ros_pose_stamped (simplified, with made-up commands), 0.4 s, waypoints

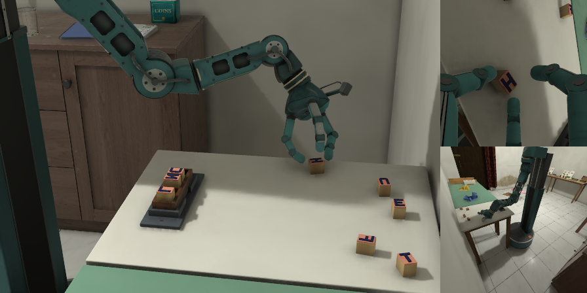R 610 89 45, 32 -68 -66, -64 -67 38, 50, tips 0 -34 153, 29 17 153, -29 17 153. Base. Camera 791 -1124 642, -28 86 -43, 95 30 -3
pose: {position: {x: 0.6097, y: 0.0885, z: 0.0447}, orientation: {x: 0.870, y: -0.270, z: 0.280, w: 0.304}}
gripper: {position: 0.0502}
thumb: {thumb_x: 0.0000, thumb_y: -0.0336, thumb_z: 0.1528}
index: {index_x: 0.0290, index_y: 0.0167, index_z: 0.1526}
middle: {middle_x: -0.0287, middle_y: 0.0166, middle_z: 0.1527}
base: {forward: 0.0000, left: 0.0000, turn_left: 0.000}

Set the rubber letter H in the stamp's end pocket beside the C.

pose: {position: {x: 0.6140, y: 0.0793, z: 0.0366}, orientation: {x: 0.869, y: -0.271, z: 0.279, w: 0.304}}
gripper: {position: 0.0263}
thumb: {thumb_x: 0.0000, thumb_y: -0.0197, thumb_z: 0.1528}
index: {index_x: 0.0175, index_y: 0.0104, index_z: 0.1526}
middle: {middle_x: -0.0173, middle_y: 0.0103, middle_z: 0.1527}
